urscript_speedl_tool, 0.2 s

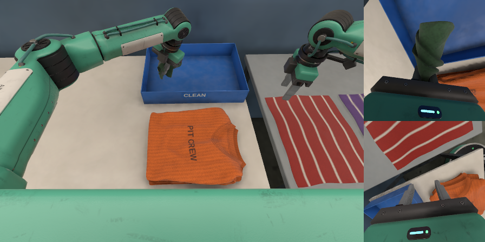R 356 448 411, 0 100 -1, -24 -1 -97, 55. L -81 500 569, -31 95 7, 80 30 -52, 13. Base. Head 0 57. Camera 666, 0 84 54, 100 0 0

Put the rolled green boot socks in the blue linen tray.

speedl(in_tool([0.000, 0.000, 0.000, 0.00, 0.00, 0.00]), a=5) # right
rq_move(126) # right
speedl(in_tool([0.041, -0.066, 0.054, 0.17, -0.18, -0.59]), a=5) # left
rq_move(234) # left
set_base([0.000, 0.000, 0.00])
set_head([0.00, 0.00])
